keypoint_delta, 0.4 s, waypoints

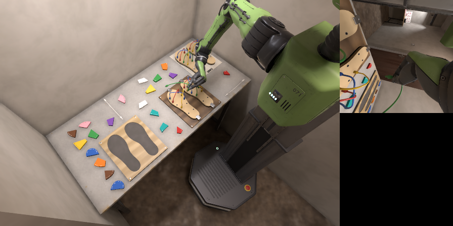R 117 916 680, -72 43 -54, 57 -8 -82, 0, tips 15 40 125, 16 53 126, 6 44 67, -10 41 60. Base. Camera 1105, 1 87 49, 100 -1 0

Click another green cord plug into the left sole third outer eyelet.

Rt501508497i501492498m500500499r500500500
